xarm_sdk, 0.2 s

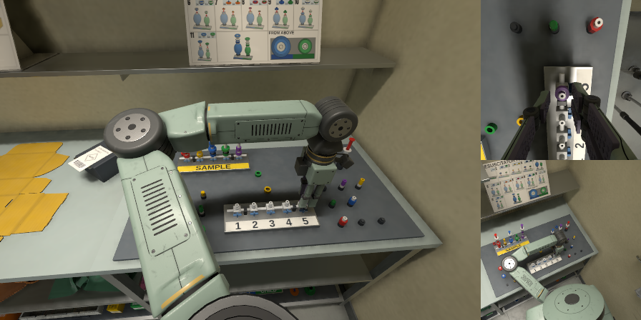R 590 -167 86, 0 0 -100, -99 -11 0, 31. Base. Camera 239 3 536, 74 3 -67, 4 -100 0
arm.set_servo_cartesian([589.9, -166.8, 86.5, 179.8, -0.1, -83.9])
arm.set_gripper_position(218)
base.move(0.0, 0.0, 0.0)

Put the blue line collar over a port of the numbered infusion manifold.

arm.set_servo_cartesian([613.1, -171.0, 112.5, 179.8, 0.0, -83.9])
base.move(-0.1, 0.0, 0.0)
